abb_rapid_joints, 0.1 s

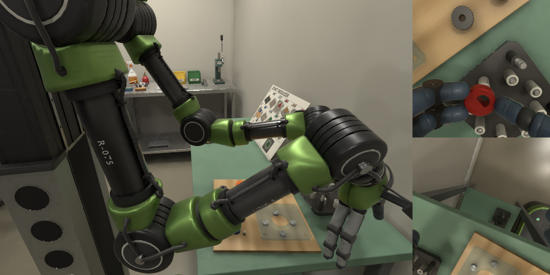R joints 14 1 127 23 -84 149, 515 -282 171, 17 -3 -98, -91 -38 -15, 126, tips 0 -75 146, 12 74 147, -12 74 147. L joints -29 28 76 -36 -87 -116, 617 1 79, -1 0 -100, 78 63 -1, 22, tips 0 20 129, 12 -19 130, -12 -19 130. Torso joints 691. Base. Camera 191 -540 515, 13 90 -41, 99 -16 -3
T_ROB_R: MoveAbsJ [13.8,1.4,127.0,22.9,-84.3,149.3], vmax, fine, tool0;
T_ROB_R: g_MoveTo 126.1;
T_ROB_R: Set_thumb [0.0,-74.9,145.6];
T_ROB_R: Set_index [11.5,73.7,146.7];
T_ROB_R: Set_middle [-11.5,73.7,146.7];
T_ROB_L: MoveAbsJ [-28.8,27.8,76.1,-36.5,-87.4,-116.1], vmax, fine, tool0;
T_ROB_L: g_MoveTo 22.0;
T_ROB_L: Set_thumb [0.0,20.2,128.8];
T_ROB_L: Set_index [11.5,-19.1,130.4];
T_ROB_L: Set_middle [-11.5,-18.6,129.8];
Set_torso [690.6];
Set_base [0.0,0.0,0.0];

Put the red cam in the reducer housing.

T_ROB_R: MoveAbsJ [13.8,1.4,127.1,23.0,-84.4,149.3], vmax, fine, tool0;
T_ROB_R: Set_thumb [0.0,-74.8,145.6];
T_ROB_R: Set_index [11.5,73.6,146.8];
T_ROB_R: Set_middle [-11.5,73.6,146.8];
T_ROB_L: MoveAbsJ [-27.5,36.7,59.1,-37.5,-81.4,-109.9], vmax, fine, tool0;
T_ROB_L: g_MoveTo 7.2;
T_ROB_L: Set_thumb [0.0,17.7,127.9];
T_ROB_L: Set_index [11.5,-16.2,129.3];
T_ROB_L: Set_middle [-11.5,-17.3,129.8];
Set_base [0.0,-0.2,0.0];
